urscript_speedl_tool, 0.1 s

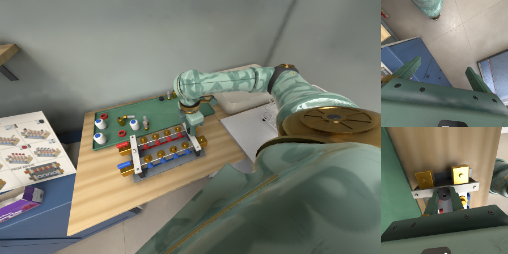R 0 419 336, 2 100 0, 47 -1 -88, 27. L -446 287 -273, -1 100 0, -31 0 -95, 110. Base. Head -42 50. Camera 1410, 0 77 64, 100 0 0

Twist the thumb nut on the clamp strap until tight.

speedl(in_tool([0.003, 0.003, 0.001, -0.03, -0.03, 2.12]), a=5) # right
rq_move(201) # right
speedl(in_tool([0.000, 0.000, 0.000, 0.00, 0.00, 0.00]), a=5) # left
rq_move(0) # left
set_base([0.000, 0.000, 0.00])
set_head([0.00, 0.00])
